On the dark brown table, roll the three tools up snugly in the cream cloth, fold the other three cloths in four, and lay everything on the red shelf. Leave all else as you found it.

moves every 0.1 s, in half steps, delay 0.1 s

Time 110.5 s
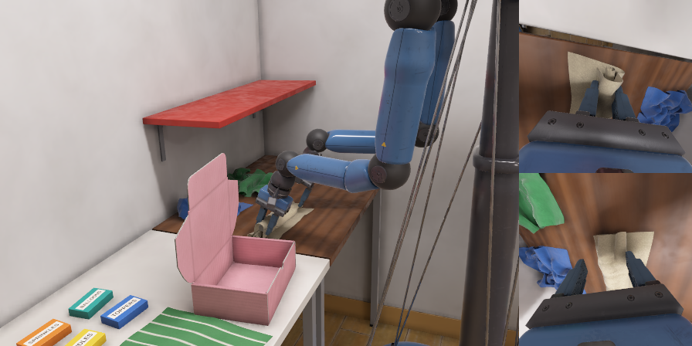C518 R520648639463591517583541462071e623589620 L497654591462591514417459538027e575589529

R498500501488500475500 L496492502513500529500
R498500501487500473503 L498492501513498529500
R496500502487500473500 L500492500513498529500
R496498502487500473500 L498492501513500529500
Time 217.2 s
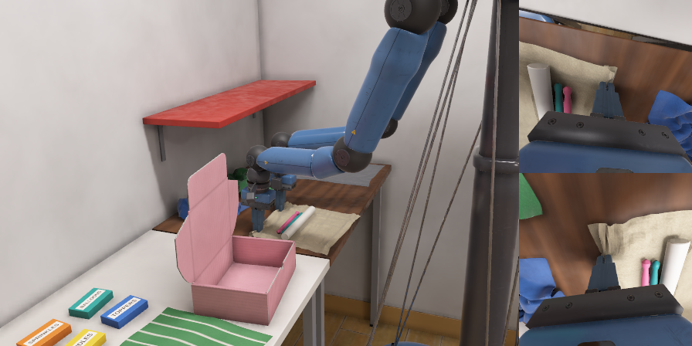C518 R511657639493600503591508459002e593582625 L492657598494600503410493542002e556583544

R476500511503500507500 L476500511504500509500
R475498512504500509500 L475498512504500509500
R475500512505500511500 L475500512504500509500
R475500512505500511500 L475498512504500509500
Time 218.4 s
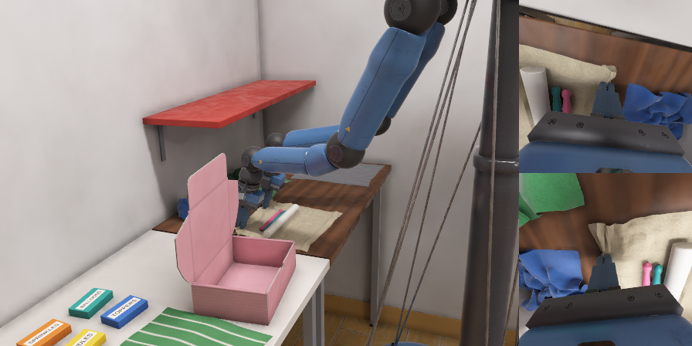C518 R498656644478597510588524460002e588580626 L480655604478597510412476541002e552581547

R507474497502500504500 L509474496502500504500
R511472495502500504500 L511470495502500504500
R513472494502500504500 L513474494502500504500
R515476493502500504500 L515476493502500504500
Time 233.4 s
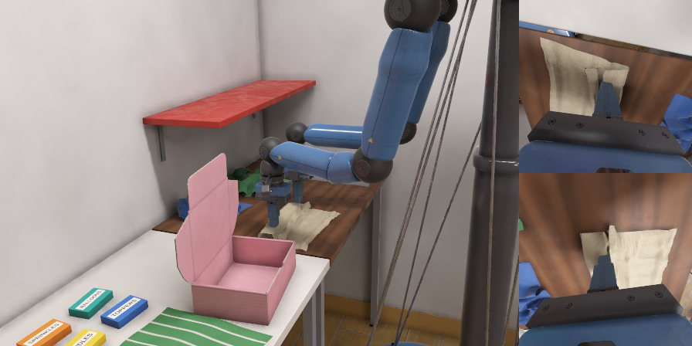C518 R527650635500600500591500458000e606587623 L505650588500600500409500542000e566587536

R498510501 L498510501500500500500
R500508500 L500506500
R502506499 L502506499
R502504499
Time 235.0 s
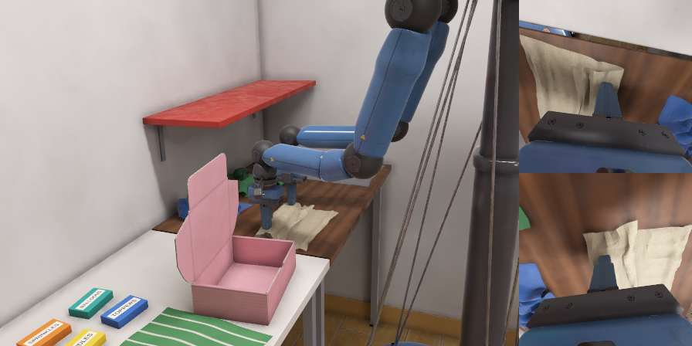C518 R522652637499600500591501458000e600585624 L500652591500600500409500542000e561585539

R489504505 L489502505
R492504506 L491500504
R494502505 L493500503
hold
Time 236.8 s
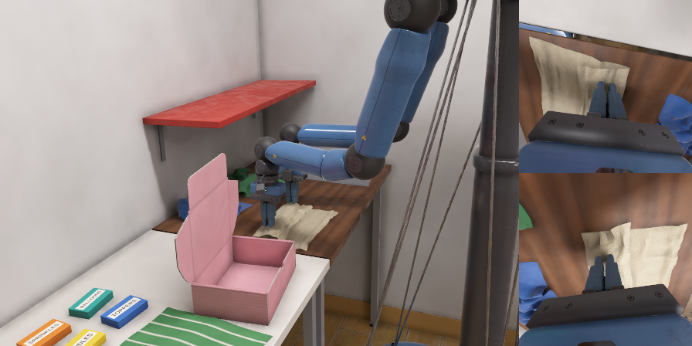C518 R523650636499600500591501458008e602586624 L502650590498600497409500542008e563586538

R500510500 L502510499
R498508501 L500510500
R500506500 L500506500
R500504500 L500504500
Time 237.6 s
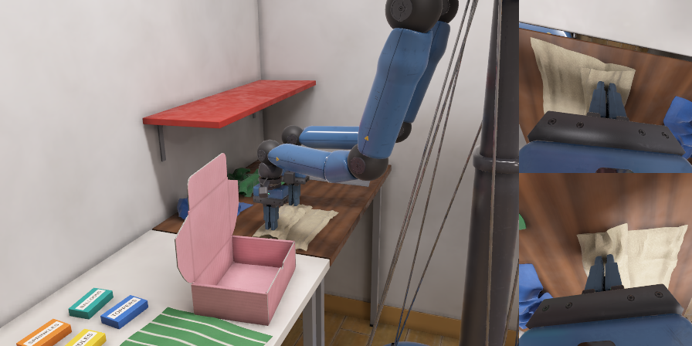C518 R523652636499600500591501458008e602586624 L503652589498600497409500542008e563586539

R490506507 L486504504500500500497
R490504507 L486504504
R489506505500500500497 L487504506
R487506506 L485504507
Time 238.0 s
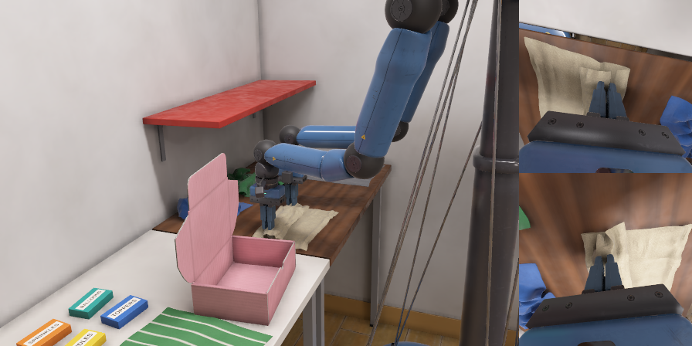C518 R521652637499600500591501458008e599585624 L501652590498600497409500542004e561585540

R488506508 L485504507500500500508
R488504508500500500509 L485502507
R487504506 L485500507
R489504505 L487498506
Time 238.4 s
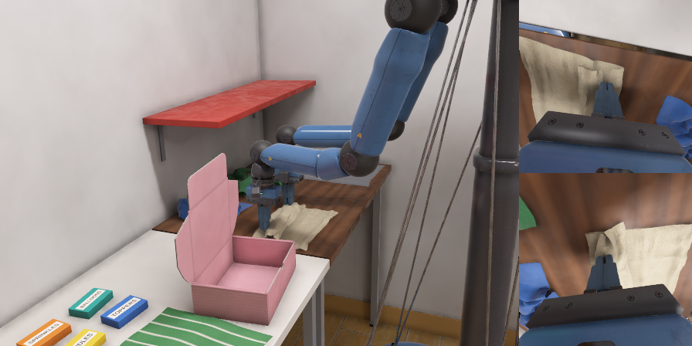C518 R519652638500600500591500458000e597584625 L498652591499600497409500542000e559584542

R492504506 L489498505
R492504506 L489500505
R493506503 L491500504
R495504503 L493500503
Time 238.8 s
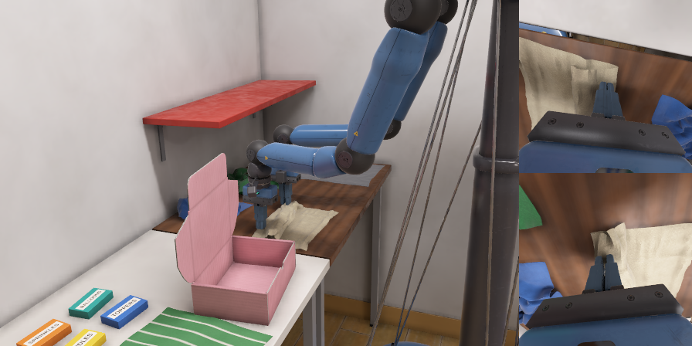C518 R516652640499600500591500458007e594583625 L495652593498600497409500542007e557583543

hold
R501504502 L498500501
hold
R502504499
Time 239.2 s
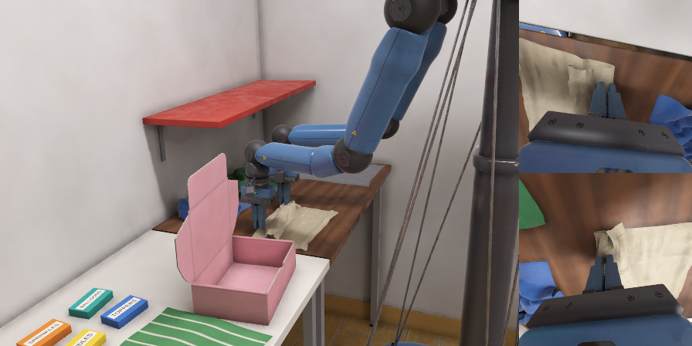C518 R516652640499600500591501458007e594583626 L494652593498600497409500542007e556583544

hold
hold
L500498500
R503502501
R503500501 L500496500
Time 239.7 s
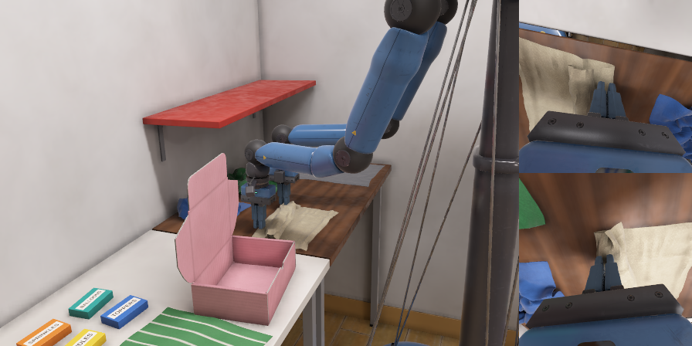C518 R516652640499600500591501458007e594583626 L494652593498600497409500542007e556583544

R502496499 L500492500
R502490499 L501488502
R502486499 L503486501
R505484491 L510484502502500499500
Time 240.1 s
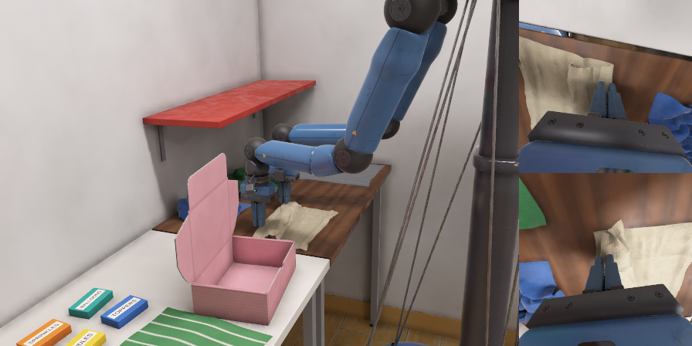C518 R516651640499600500591500458007e595583625 L494650593498600497409500542007e556583544

R509482481 L520482504504500498500
R512480474 L528480507504500498500
R513480472 L532480507
R511486477 L525486506502500499500
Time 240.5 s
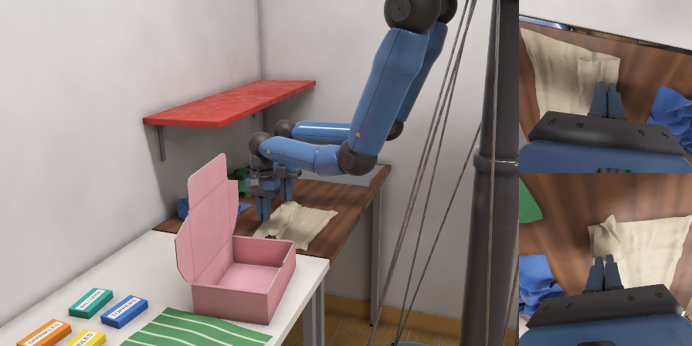C518 R518647636499600500591501458007e597584624 L499646594499600499409500542007e559584542

R507492486 L515492504
R504498494 L508498503
hold
hold
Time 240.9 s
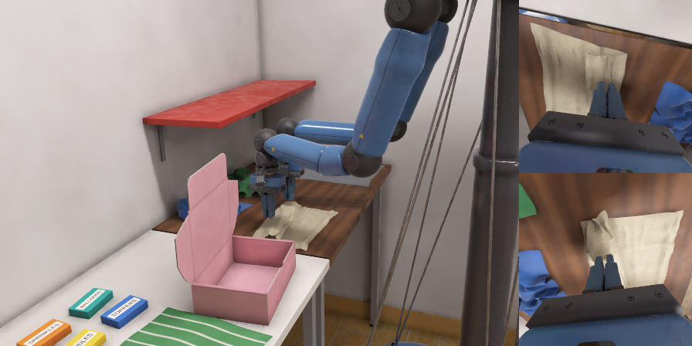C518 R520645633499600500591501458007e599585623 L502645595499600500409500542007e561585541

hold
R504498498 L503498497
R509498496 L509498496
R515500493 L515500493
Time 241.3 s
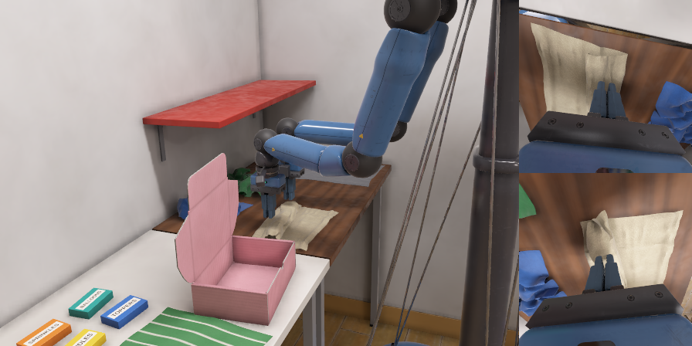C518 R520645633499600500591501458007e599585623 L502644595500600500409500542007e561585541

R522500490 L522500490
R527498487 L527500487
R529498487 L528500485
R527498487 L527498487
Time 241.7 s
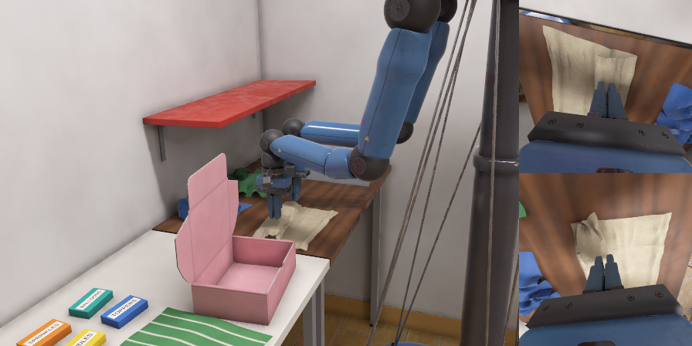C518 R526645630499600500591501458007e606587622 L508645592500600500409500542007e566587537

R524500489 L524500489
R516500492 L516500492
R509500496 L509500496
L504500498
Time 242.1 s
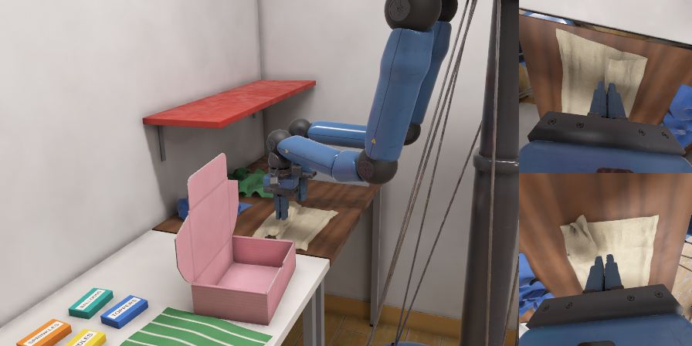C518 R530645628499600500591501458007e609588621 L512644591499600500409500542007e569588535

hold
hold
L497506495502500504500
R499500503 L496514491503500507500
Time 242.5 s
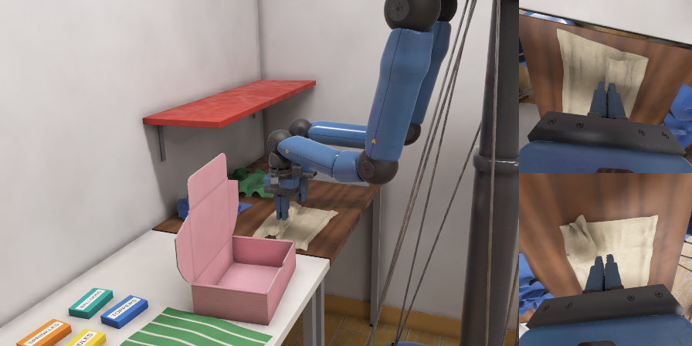C518 R530645628499600500591501458007e610588621 L512645590499600500409499542007e569588534

R497500503 L494518487503500507500
R494498507 L493520485503500507500
R493498510 L494520487504500509500
R492500510 L497518493504500509500
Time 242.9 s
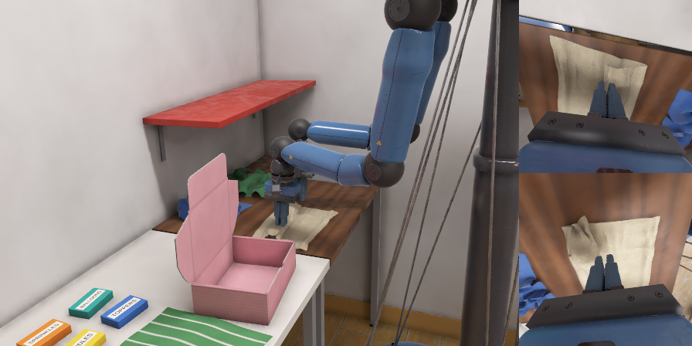C518 R529645629499600500591501458007e609588621 L511649587493600502410493542007e572589531

R492500510 L498514496
R493500510 L499512498
R493500510 L498508501
R493500508 L501504502
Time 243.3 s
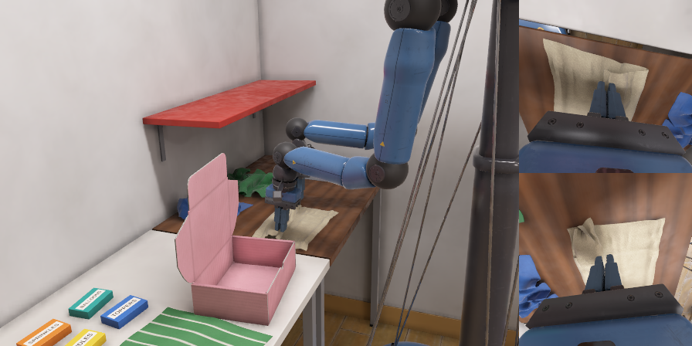C518 R527645632499600500591501458007e606587622 L510652587490599504410490542007e574589530

R493500508 L505504497
R493500508 L511504495
R493500508 L511502495
R493500508 L511502495
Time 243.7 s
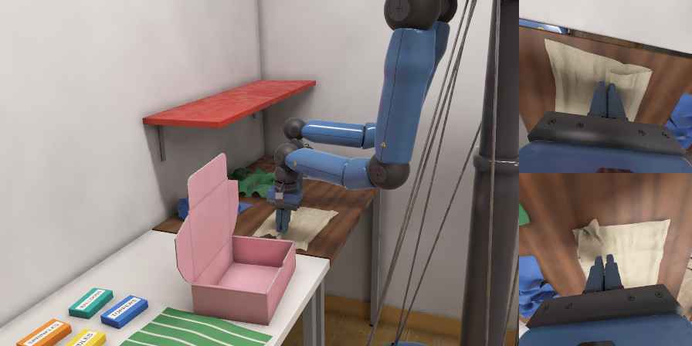C518 R525645634499600500591501458007e604587623 L512653586490599504410490542007e575589528

R493500508 L511504495
R493500508 L509506496
R493502508 L505508497
R490504507 L500510500
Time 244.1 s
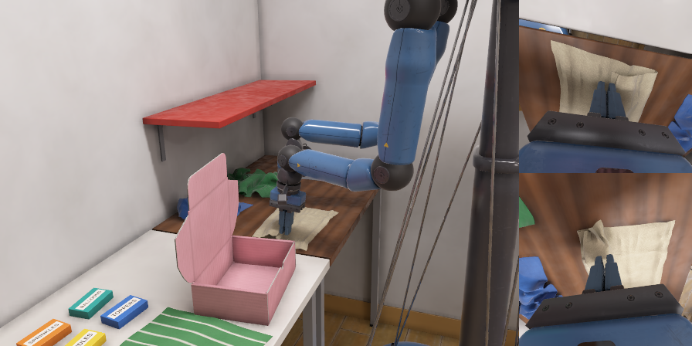C518 R524645635499600500591500458007e603586623 L514654585490599504410490542007e576589527

R492504506 L496510502
R492506506 L495508503
R492506506 L496508502
R493506508 L496510502
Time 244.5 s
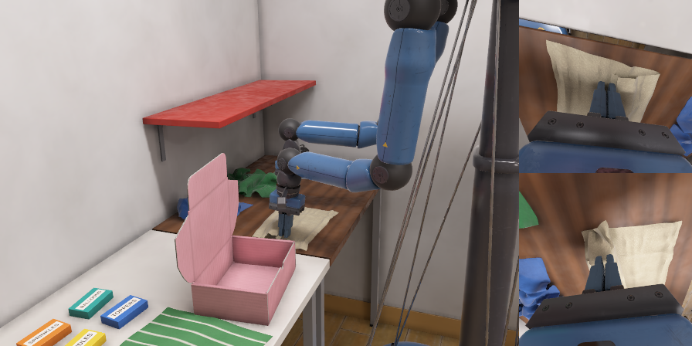C518 R521647637500600500591500458007e600585624 L513657586490599504410490542007e576589528

R494506505 L498508501
R495506504 L500506500
R497504503 L500508500
R496502502
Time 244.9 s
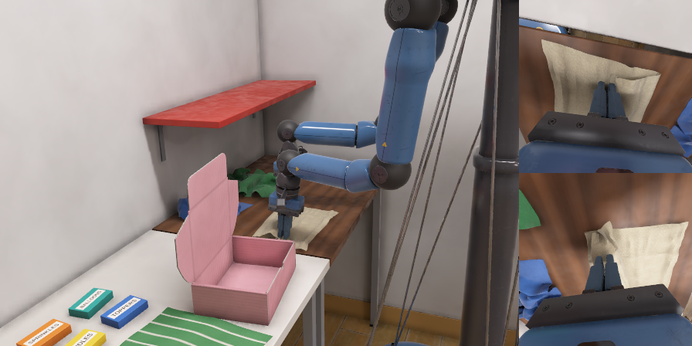C518 R520648638499600500591501458007e599585624 L512657586490599504410489542007e575589528

hold
hold
R500500500
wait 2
R500508500
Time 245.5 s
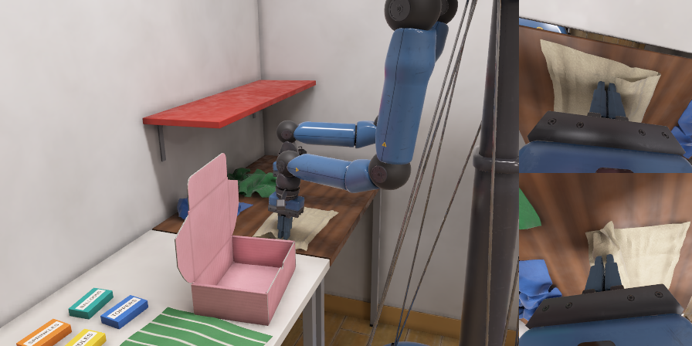C518 R520648638499600500591501458007e599585624 L512658586490599504410490542007e575589528

R502514499
R502516499
R500514500
R500510500
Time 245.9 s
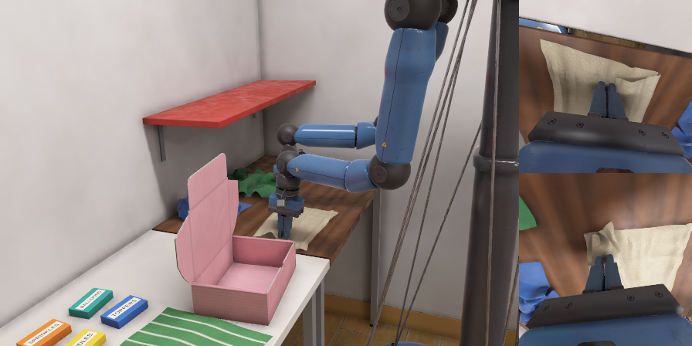C518 R520651638499600500591501458007e599585624 L512658586490599504410490542007e575589528

R498506501
R498504501
hold
hold
L497502499500500500507
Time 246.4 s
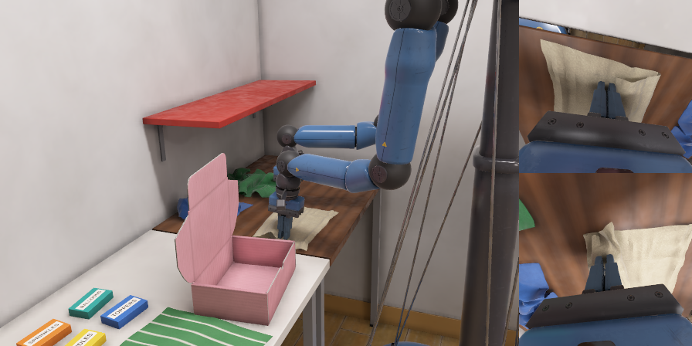C518 R520652638499600500591500458008e599585624 L513658586490599504410489542007e575589529

L494502501500500500511
L495502503
L495502503500500500509
L495504503
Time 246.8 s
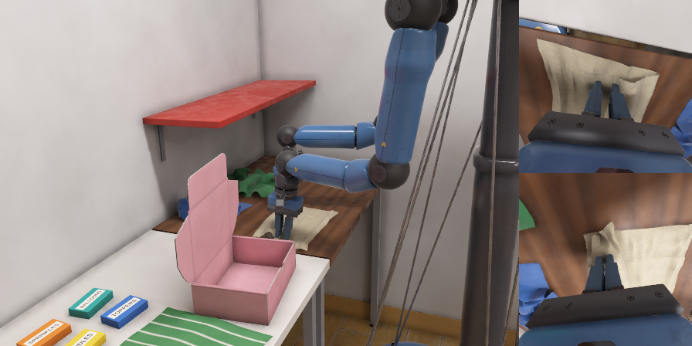C518 R520652638499600500591500458008e599585624 L512658586490599504410489542022e575589529

L495504503500500500505
L495504503
L496504502500500500504
L495504503
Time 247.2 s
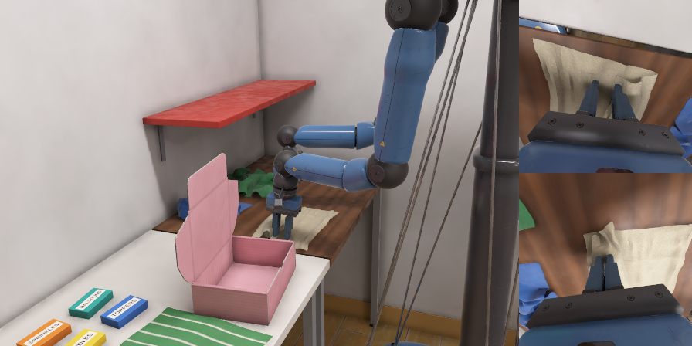C518 R520652638499600500591501458007e598585624 L511658587490599504410489542031e574589530

L494504501500500500503
hold
L496504502
hold
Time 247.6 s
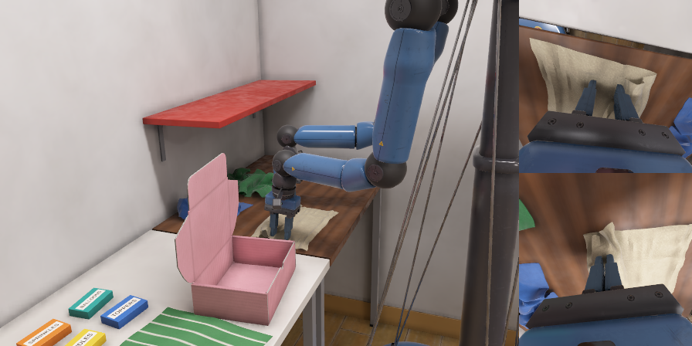C518 R520652638499600500591501458007e599585624 L510658587491599504410490542034e573589530

L496504502
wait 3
L497502499
R500502500
R500498500 L498500501
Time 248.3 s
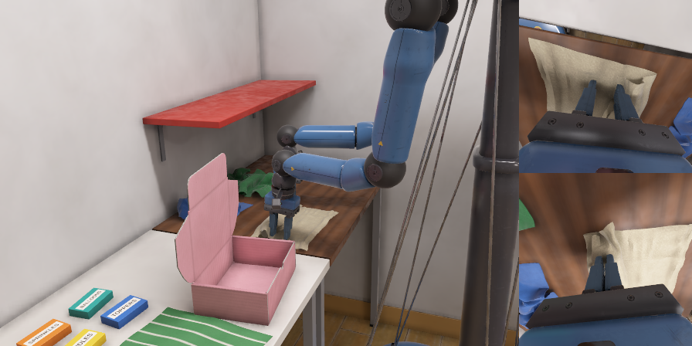C518 R520652638499600500591501458007e599585624 L510658587491599504410490542034e573589531

R500494500 L500498500
R500490500 L502496499
R502486499500500500503 L504492498500500500497
R508482494 L505490497
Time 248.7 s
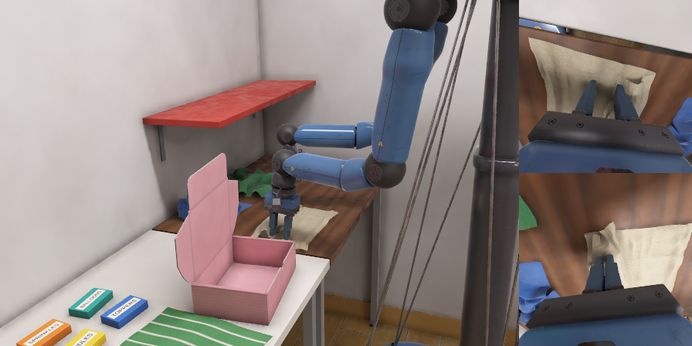C518 R520650638499600500591501458007e599585624 L510657587491599504410490542034e573589530

R515480489500500500506 L507490497
R523486483 L509490496
R528492478500500500504 L509488496
R534498473 L513484494498500496500
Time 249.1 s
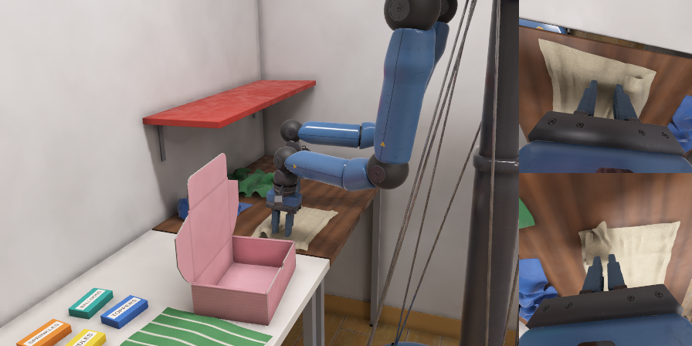C518 R525647634499600500591501458017e604586623 L511655586491599504410490542031e575589529

R539500469500500500504 L515480495
R544502466 L517482494498500496500
R546504466500500500504 L520484491498500496497
R546504466 L522490490497500495500
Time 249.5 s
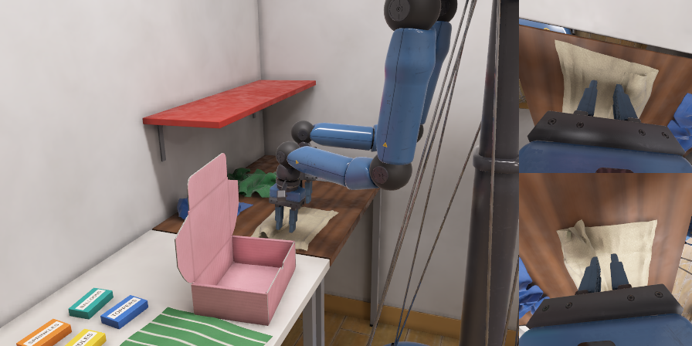C518 R533647628499600500591501458026e611588621 L515651585493600503409493542031e576589528

R545504468 L526494490497500495495
R544510471499500498500 L534500487498500496500
R540516473 L540506482497500495500
R537520474 L542510481497500495500
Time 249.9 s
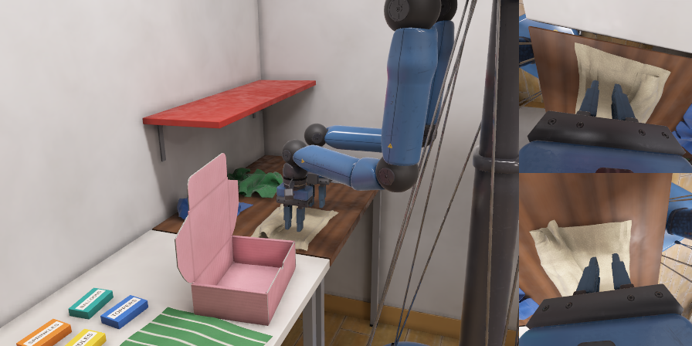C518 R542649621500600500591500458025e622589620 L521650582497600501409496542026e579589525

R530520479 L540512482498500496500
R521514488 L529508487498500496500
R513508494 L518506492
R505504497
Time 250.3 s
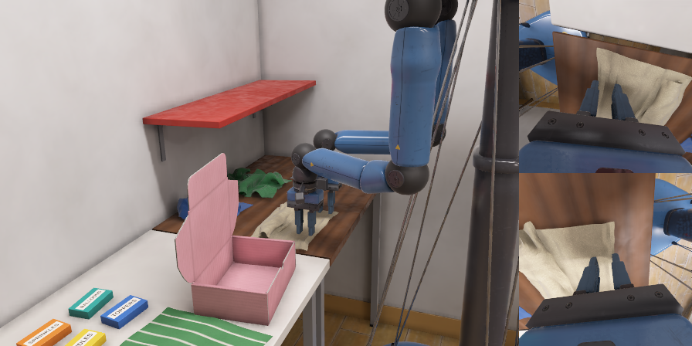C518 R549652617500600500591500458025e629590619 L529652579500600500409500542026e584590520

hold
R499500498 L500500500
hold
R500500500
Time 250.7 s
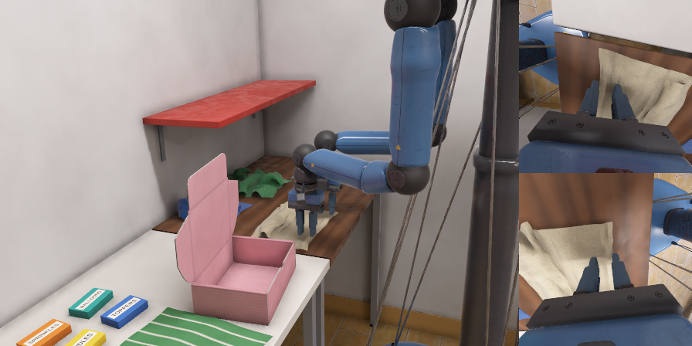C518 R549653617500600500591500458025e629590619 L529653579500600500409500542026e584590520

hold
R498502501 L500502500
R496506502 L498506501
R495510503 L497510503
R495514503 L498514501
